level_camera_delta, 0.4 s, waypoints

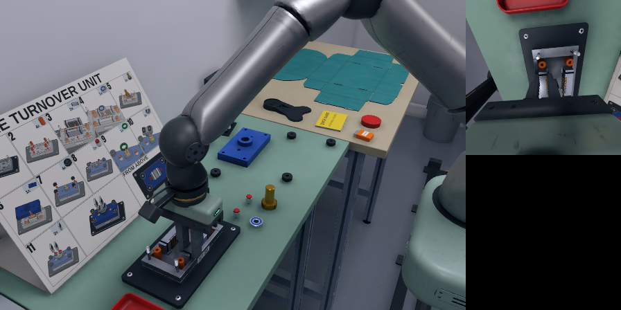R -70 561 557, 0 100 0, -88 0 48, 15. Base. Camera 1467, 1 54 84, 100 -1 0

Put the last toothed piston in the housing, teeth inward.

R500501500500500500515 B500500500
